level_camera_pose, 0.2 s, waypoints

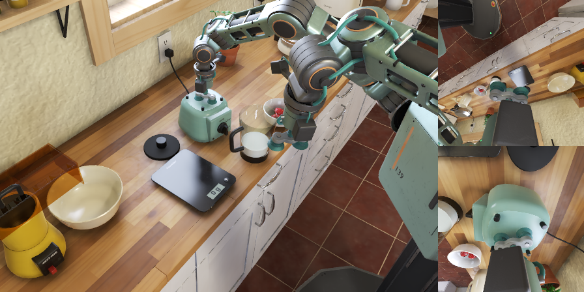R -26 789 1041, 2 100 0, -93 2 38, 40. L 144 505 533, -6 99 9, -99 -5 -16, 40. Camera 908, 2 69 72, 100 -2 0
R493697510502600500407502538040 L536626383494599509401495484040

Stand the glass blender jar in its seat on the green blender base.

R493695511500600492408503538040 L537630386488598517401489490040
